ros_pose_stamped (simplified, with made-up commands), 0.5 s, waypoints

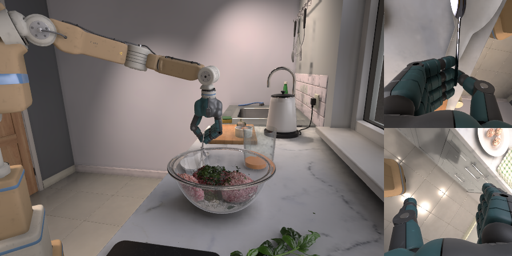R 650 -253 208, 30 31 -90, 95 -13 28, 156, tips 0 -96 181, 43 93 184, 14 93 184, -14 93 184, -43 93 184. L 230 811 78, -14 3 -99, -53 -85 5, 0, tips 0 25 180, 43 7 172, 14 6 172, -14 6 172, -43 7 172. Camera 1054 293 351, -86 46 -23, 48 88 -4
right_pose: {position: {x: 0.6504, y: -0.2527, z: 0.2081}, orientation: {x: -0.717, y: -0.661, z: -0.222, w: 0.013}}
right_gripper: {position: 0.1564}
right_thumb: {thumb_x: 0.0000, thumb_y: -0.0958, thumb_z: 0.1806}
right_index: {index_x: 0.0427, index_y: 0.0928, index_z: 0.1837}
right_middle: {middle_x: 0.0142, middle_y: 0.0928, middle_z: 0.1837}
right_ring: {ring_x: -0.0142, ring_y: 0.0928, ring_z: 0.1837}
right_little: {little_x: -0.0427, little_y: 0.0928, little_z: 0.1837}
left_pose: {position: {x: 0.2300, y: 0.8113, z: 0.0777}, orientation: {x: 0.958, y: -0.277, z: -0.071, w: 0.003}}
left_gripper: {position: 0.0000}
left_thumb: {thumb_x: 0.0000, thumb_y: 0.0247, thumb_z: 0.1801}
left_index: {index_x: 0.0427, index_y: 0.0065, index_z: 0.1716}
left_middle: {middle_x: 0.0142, middle_y: 0.0065, middle_z: 0.1716}
left_ring: {ring_x: -0.0142, ring_y: 0.0065, ring_z: 0.1717}
left_little: {little_x: -0.0427, little_y: 0.0066, little_z: 0.1716}

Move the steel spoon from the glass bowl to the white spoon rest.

right_pose: {position: {x: 0.6508, y: -0.2526, z: 0.2079}, orientation: {x: -0.717, y: -0.660, z: -0.223, w: 0.013}}
left_pose: {position: {x: 0.2350, y: 0.8170, z: 0.0652}, orientation: {x: 0.912, y: -0.406, z: -0.055, w: 0.019}}
left_thumb: {thumb_x: 0.0000, thumb_y: 0.0127, thumb_z: 0.1763}
left_index: {index_x: 0.0427, index_y: 0.0124, index_z: 0.1679}
left_middle: {middle_x: 0.0142, middle_y: 0.0124, middle_z: 0.1679}
left_ring: {ring_x: -0.0142, ring_y: 0.0124, ring_z: 0.1679}
left_little: {little_x: -0.0427, little_y: 0.0125, little_z: 0.1678}
